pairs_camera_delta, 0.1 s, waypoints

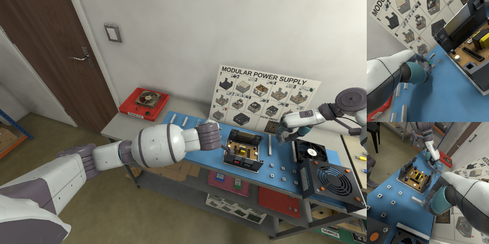R 439 70 692, -1 67 75, -95 -25 21, 0, tips 22 45 153, 24 74 154, 9 56 78. L 109 84 784, -16 52 84, -36 76 -54, 0, tips 44 -95 117, 40 -137 149, 8 -50 80. Base. Head 14 48. Camera 1517, 0 -67 -75

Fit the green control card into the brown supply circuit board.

R: position x=-1 y=+0 z=+0 rotation rx=-0.1 ry=+0.0 rz=+0.3 thumb thumb_x=+1 thumb_y=+9 thumb_z=-2 index index_x=+1 index_y=-9 index_z=-3 middle middle_x=+0 middle_y=+0 middle_z=+0 | L: position x=+0 y=+1 z=+2 rotation rx=-0.1 ry=-0.5 rz=-0.3 thumb thumb_x=+1 thumb_y=-1 thumb_z=+0 index index_x=+0 index_y=+1 index_z=+1 middle middle_x=+0 middle_y=+0 middle_z=+0 | base forward=+0 left=+0 turn_left=+0.0
